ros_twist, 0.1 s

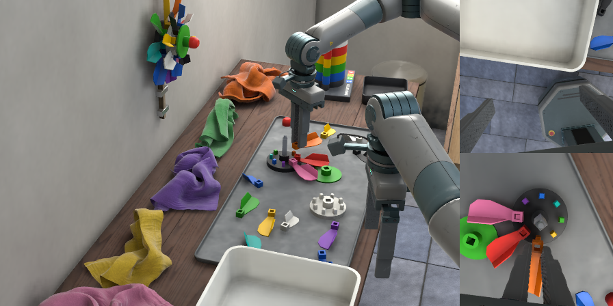R 587 -441 57, -1 0 -100, 59 -81 0, 15. L 492 232 227, 0 0 -100, 0 -100 0, 128. Camera 720 1313 1048, 2 -86 -51, -100 -3 0

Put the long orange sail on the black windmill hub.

right_twist: {linear: {x: 0.000, y: 0.000, z: 0.000}, angular: {x: 0.00, y: 0.00, z: 0.00}}
right_gripper: {position: 0.000}
left_twist: {linear: {x: 0.000, y: 0.000, z: 0.000}, angular: {x: 0.00, y: 0.00, z: 0.00}}
left_gripper: {position: 0.128}
